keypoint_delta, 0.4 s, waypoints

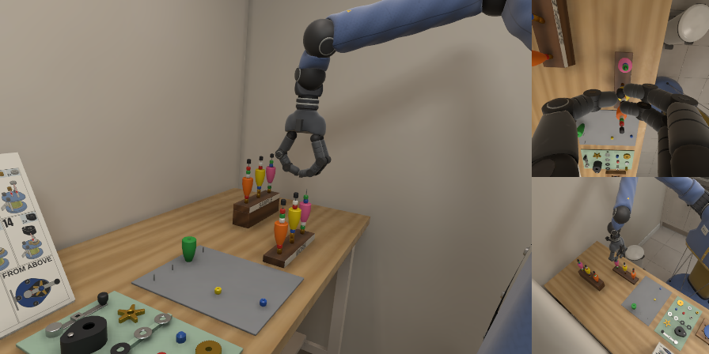R 109 196 915, 0 100 -1, 88 0 -48, 5, tips 0 -15 159, 15 14 161, -15 10 160. Base. Camera 393, 2 22 97, 100 -7 0

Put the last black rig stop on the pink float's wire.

R521516521505501498497501502t500500499i500499499m500500500 B500500500
